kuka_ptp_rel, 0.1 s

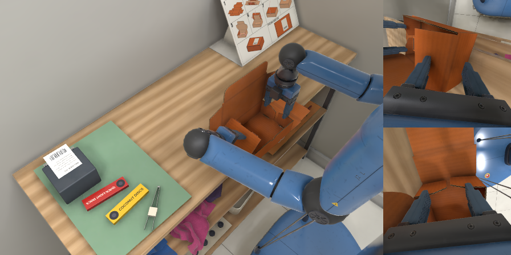R joints -19 -1 102 0 -101 -68, 408 -103 72, 1 0 -100, -100 5 -1, 67. L joints 10 -1 91 44 -100 -9, 411 121 77, -4 -71 -71, 4 71 -71, 61. Torso joints 790. Base. Camera 94 630 890, 44 -45 -78, -72 -69 -1

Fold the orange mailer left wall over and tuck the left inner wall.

R: GRIP(68.0)
L: PTP_REL {A1 -2.61, A2 -0.48, A3 2.07, A4 -3.41, A5 0.82, A6 2.56}
L: GRIP(51.8)
